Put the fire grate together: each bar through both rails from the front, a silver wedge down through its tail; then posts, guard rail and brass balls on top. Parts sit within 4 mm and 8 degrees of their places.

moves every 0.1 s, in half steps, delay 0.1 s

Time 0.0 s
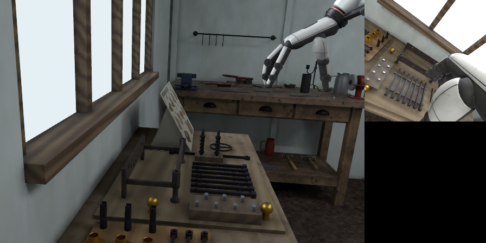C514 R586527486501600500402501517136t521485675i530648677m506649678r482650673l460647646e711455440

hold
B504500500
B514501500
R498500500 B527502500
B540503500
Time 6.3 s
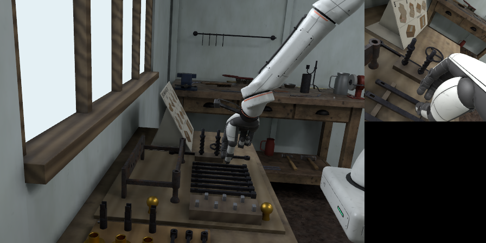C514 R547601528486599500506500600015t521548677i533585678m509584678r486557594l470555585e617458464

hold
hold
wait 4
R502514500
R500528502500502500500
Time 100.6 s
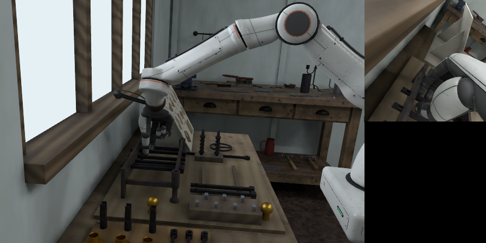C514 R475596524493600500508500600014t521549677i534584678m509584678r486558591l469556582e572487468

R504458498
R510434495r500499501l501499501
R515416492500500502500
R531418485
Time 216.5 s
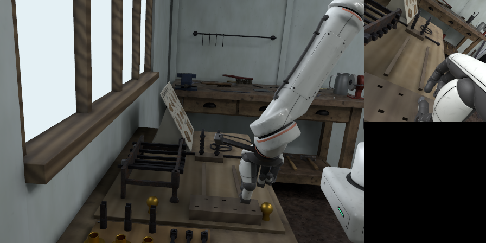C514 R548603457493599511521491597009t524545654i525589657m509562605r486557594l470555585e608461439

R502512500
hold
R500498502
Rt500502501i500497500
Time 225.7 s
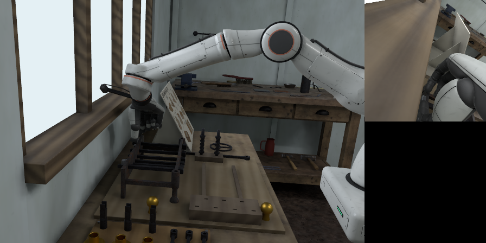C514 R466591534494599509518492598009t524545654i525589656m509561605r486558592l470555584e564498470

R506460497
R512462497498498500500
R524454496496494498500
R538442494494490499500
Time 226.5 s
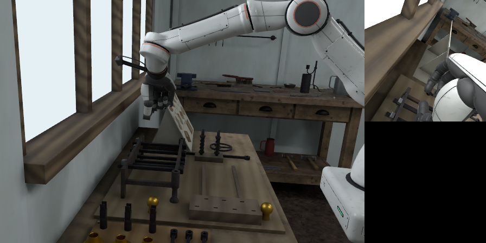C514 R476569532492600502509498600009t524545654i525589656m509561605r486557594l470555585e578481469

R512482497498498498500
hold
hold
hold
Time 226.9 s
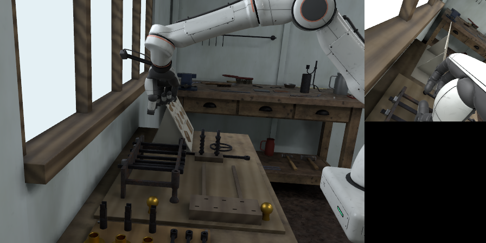C514 R478566531493600501507500600009t524545654i525589656m509561605r486557594l470555585e581477469

Ri500500501
Rt500496505i499504506m500500506
Rt500480518i497524519m499503528
Rt500458522i504544521m497531559
Rt499453514i507544511m499576562
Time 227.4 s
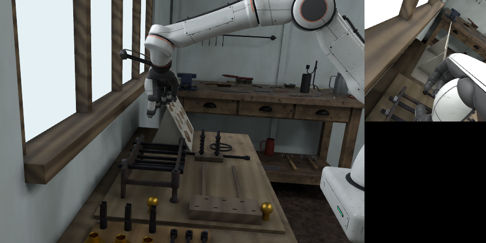C514 R478566531493600501507500600032t525531668i522607673m508562626r486557594l470555585e581477469

Rt498464503i508530500m501572538
Rt498482498i506513498m503546509
Rt498492498i504506499m502522500
hold
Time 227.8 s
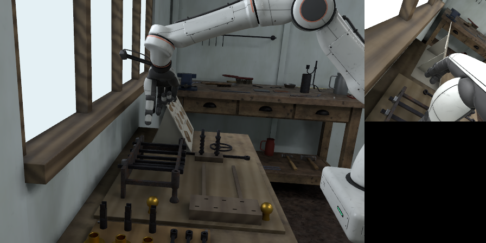C514 R478566531493600501507500600135t522487676i532647677m509640678r486557594l470555585e581478469

hold
hold
R517502506t500505501i500493501m500493500
R531504513t500511501i500489501m500488500
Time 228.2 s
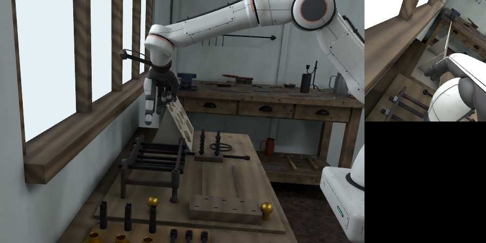C514 R478566531493600501507500600136t521485675i534648677m509649678r486557594l470555585e581477469

R540506516500500498500t500513501i500488500m500488500
R538506514t500513500i500490499m500488500
R538508514500500498500t500512500i500489500m500488500
R540506516t500512500i500488500m500488500
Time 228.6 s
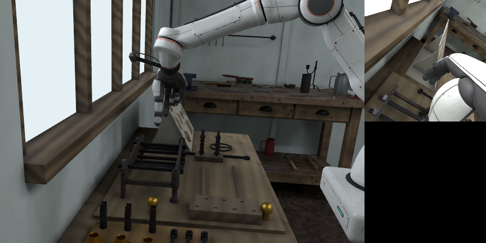C514 R486568535494600501507500600109t522501677i534631678m509632678r486557594l470555585e586474469

R538506516500500498500t500513500i500487500m500488500
R538506516t500511500i500488500m500488500
R538506516500500498500t500510500i500488500m500488500
R540506516t500510500i500488500m500488500
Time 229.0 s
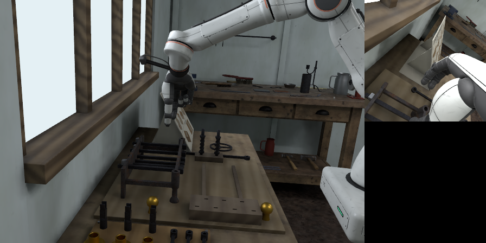C514 R494570538495600500507500600078t522516677i534615678m509616678r486557594l470555585e590471470

R540506516500500498500t500509500i500488500m500488500
R540508516t500509500i500488500m500488500
R538508516t500509500i500489500m500488500
R538506514500500498500t500510500i500495500m500495500
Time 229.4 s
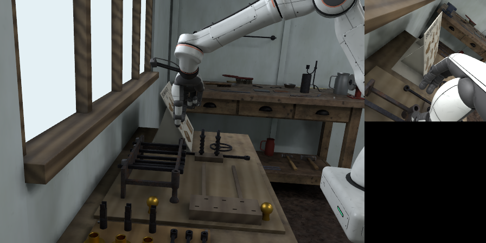C514 R502572542496600500507500600050t521528677i534599678m509600678r486557594l470555585e595468470

R538506514t500510500i500496500m500495500
R538506516502502498500t500504499i500496499m500497499r500500499l501500499
R538506516t500501500i500498500m500498500r499500500l501500500
R538506516500500498500t500501500m500499500
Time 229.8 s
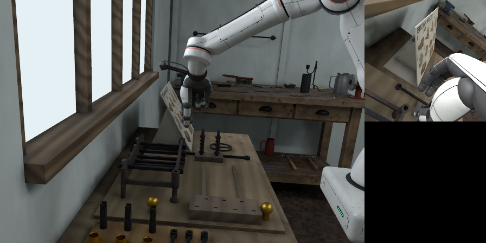C514 R510574545498600500507500600034t522538676i534593678m509594677r486557593l470555585e599466471

R540506516t501510498i499496499m500496499r500501498l500501498
R540506514500500498500t500501500i500501500m500500501r500501500l500501500
R540506514t499499500m500501500r500500501
R536506514502500498500t499496501i501503501l500500501
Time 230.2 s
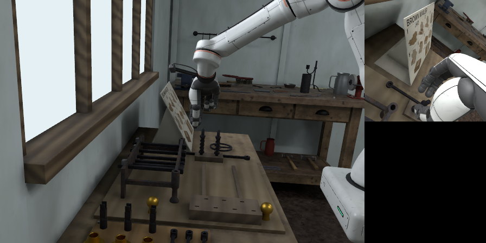C514 R519575549499600500507500600029t522542676i533592678m509592678r486557593l470556584e603464471

R536506514m500501500
R531506513500500498500
R519502506
R508500501
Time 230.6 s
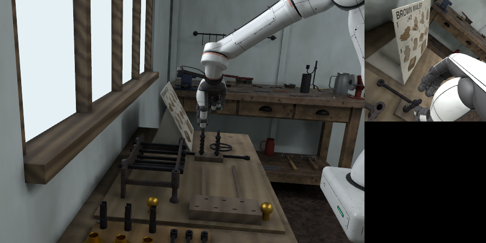C514 R525577552500600500507500600034t521539676i534594678m509594678r486557594l469556585e606463472

hold
hold
R517496508
R532494519
R547494527
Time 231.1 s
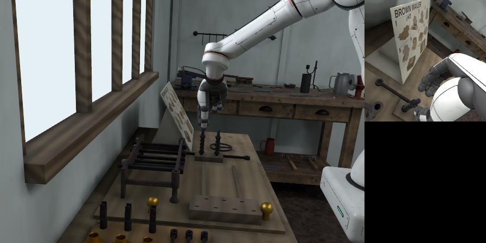C514 R527577553500600500507500600034t521539676i534594678m509594678r486557594l469556585e607463472

R555496530
R549500527
R532502517
R515502508
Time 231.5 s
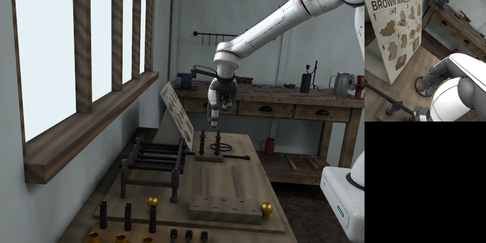C514 R537577559500600500507500600034t521539676i534594678m509594678r486557594l469556585e612461472

hold
hold
hold
hold
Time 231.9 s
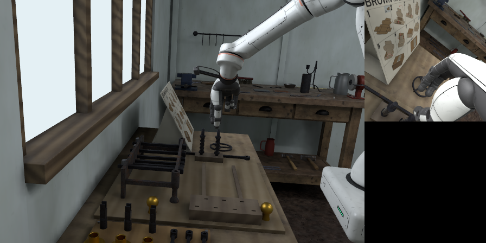C514 R539577560500600500507500600034t521539676i534594678m509594678r486557594l469556585e612461472

hold
R502498498
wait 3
R514496495
R527494489
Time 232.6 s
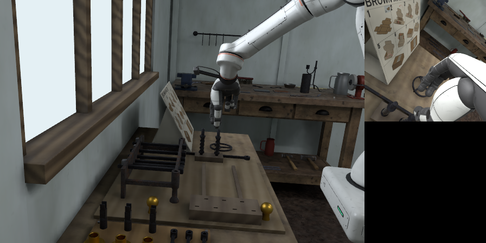C514 R539577560500600500507500600034t521539676i534594678m509594678r486557594l469556585e612461472

R537494484
R541496484
R535500486
R521504492
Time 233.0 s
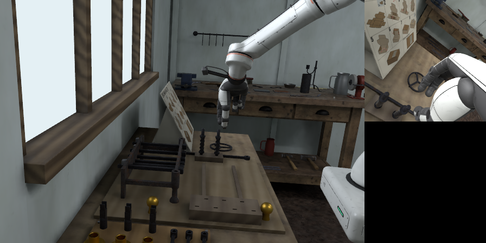C514 R547576557500600500507500600034t521539676i534594678m509594678r486557594l469556585e618458469

R510502497
hold
hold
R500500498
R498500496
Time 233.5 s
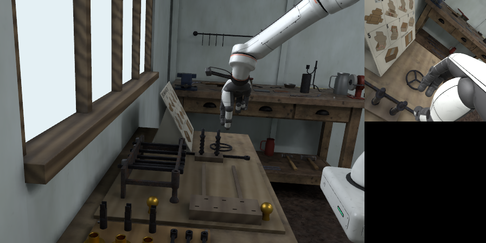C514 R549577556500600500507500600034t521539676i534594678m509594678r486557594l469556585e620458468

R487500489
R476502482
R469506477
R469508477
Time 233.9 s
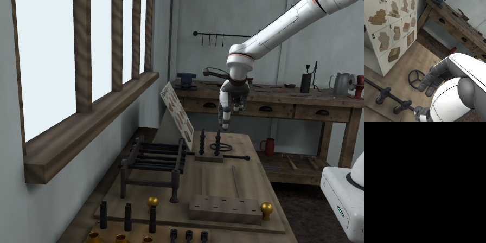C514 R546577554500600500507500600034t521539676i534594678m509594678r486557594l469556585e618458468

R478516484
R489526493
R498532498
R500530498500500500500
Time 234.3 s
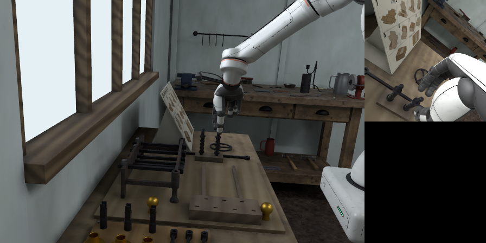C514 R541581551500600500507500600034t521539676i534594678m509594678r486557594l469556585e614459469

R502528500
R502524500
R502516500
R502504498
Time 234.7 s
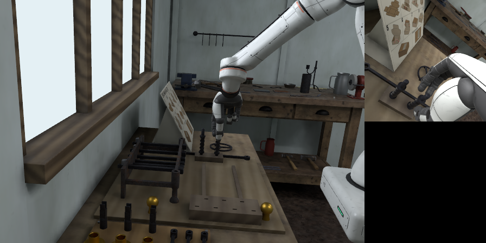C514 R541588551501600500507500600034t521539676i534594678m509594678r486557594l469556585e611461471

hold
Rt500503500i500497500m500497500
Rt500505500i500494500m500495500
Rm500495500
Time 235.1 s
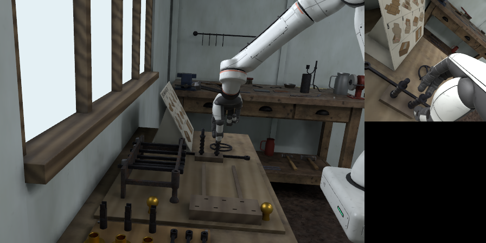C514 R541588551500600500507500600032t521539676i534593678m509593678r486557594l469556585e611461471

Rt500504500i500494500m500495500
Rt500504500i500494500m500495500
Ri500494500m500495500
Rt500504500i500494500m500495500
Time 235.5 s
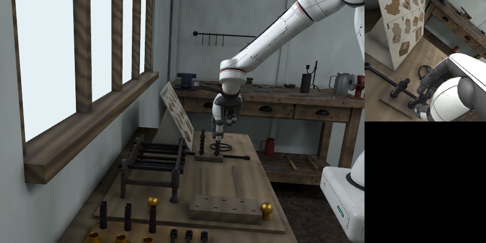C514 R541588551500600500507500600019t522545676i534585678m509586678r486557594l469556585e611461471

Rt500504500i499494500m500495500
Rt500503499i499498499m500499499
Rt501509497i499496498m500497498r500501497l501500497
Rt502516495i498493497m500494497r500500496l501501496
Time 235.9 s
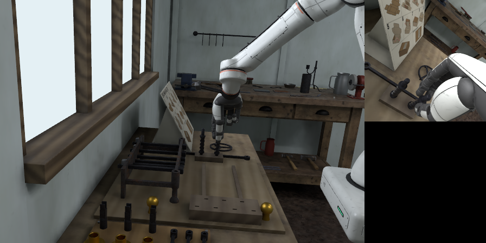C514 R541588551500600500507500600014t521546677i534581679m509582678r486557594l469556585e611461471

Rt502517495i498492497m500492497r500500496
Ri498491497m499491496r500500496l501501496
Rt501516495r500500496
Rr500501496l501501497
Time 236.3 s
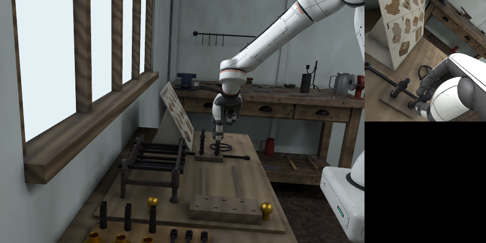C514 R541589551501600500507500600012t522549676i534581678m509582678r486557589l470557580e611461471

Rr500501496l500501497
hold
R502494500r500501496l500501497
R502478500
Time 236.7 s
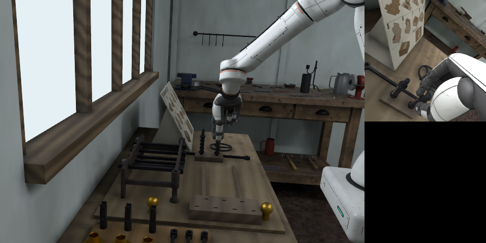C514 R541589551501600500507500600011t521549676i534581678m508582678r486558584l470558576e611461471

R502458500r500501497l500501497
R500438496
R497422490r499502498
R490410479
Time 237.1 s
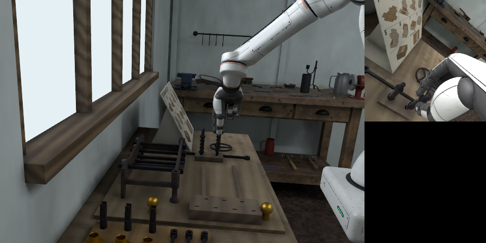C514 R541581550500600500507500600011t521549676i534581678m508582678r486559581l469559573e614459469

R484406463
R476414444
R468428427
R461444414
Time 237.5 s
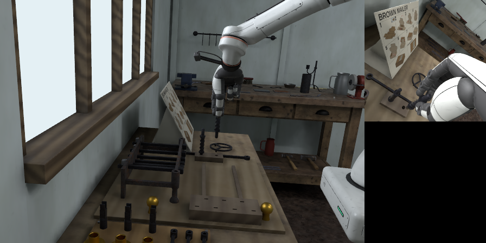C514 R537562543500600501507499600011t521549676i534580678m508582678r486560580l469560572e622456462

R456460408
R454474404
R454486402
R456496404
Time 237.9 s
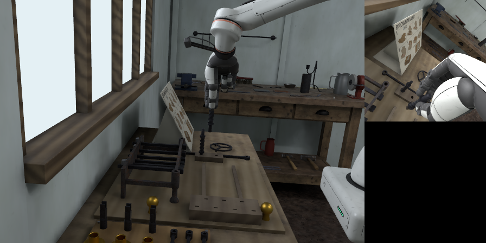C514 R528552523500600501507499600011t521549676i534580678m508582678r486560580l469560572e623456457

R455500400
R456506402
R454510402
R453516400
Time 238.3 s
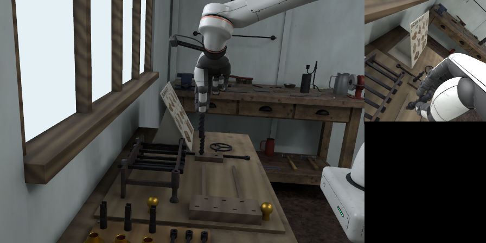C514 R518552503500600502507498600011t521549676i534580678m508582678r486560580l469560572e618457455

R456520404
R456522404
R458524408
R463526417498498500500
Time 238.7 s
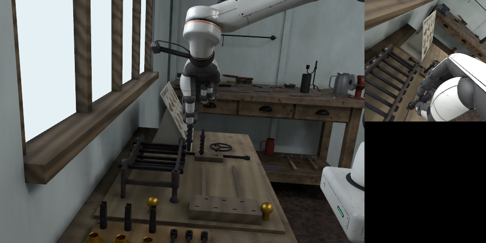C514 R508556481501600502507498600011t521549676i534580678m508582678r486560580l469560572e608460451

R469526431
R481522454498500500500
R489516475
R497508494
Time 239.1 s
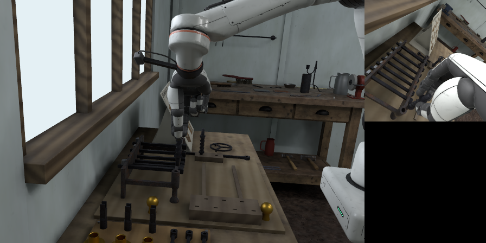C514 R501562466501600502507498600011t521549676i534580678m508582678r486560580l469560572e600464446

hold
hold
hold
hold
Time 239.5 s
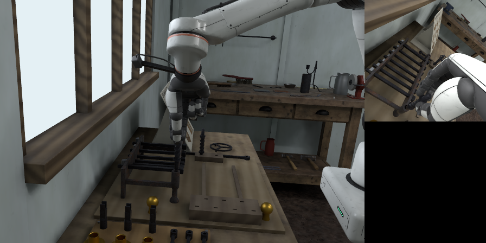C514 R500563465501600501507499600011t521549676i534580678m508582678r486560580l469560572e599464446

hold
hold
R504496504
hold
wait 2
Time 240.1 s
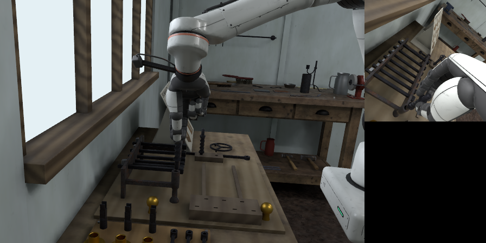C514 R501563465501600501507499600011t521549676i534580678m508582678r486560580l469560572e599464446

R500500502
R500504504
R500506504
R502506504
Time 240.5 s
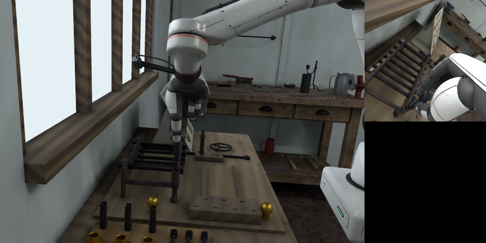C514 R500564466501600501507499600011t521549676i534580678m508582678r486560580l469560572e599464446

R502508502
R504508502
R504508502
R502506502
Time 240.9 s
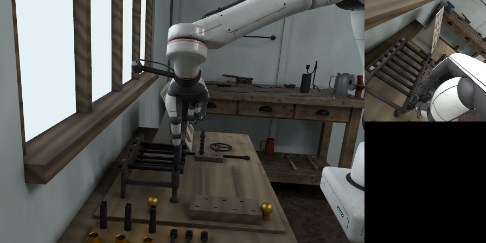C514 R500566466501600501507499600011t521549676i534580678m508582678r486560580l469560572e598465446

R502508500
R502508500
R504508502
R504508502
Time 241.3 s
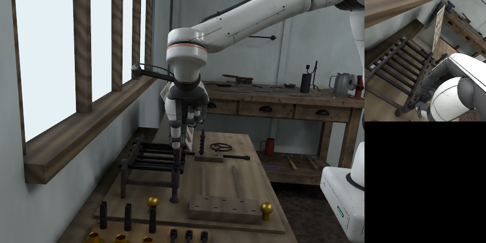C514 R500569466501600501507499600011t521549676i534580678m508582678r486560580l469560572e597465446

R502508502
R502508502
R502506502t500508498i499495499m500496499
Rt499500500i500499500m500499500
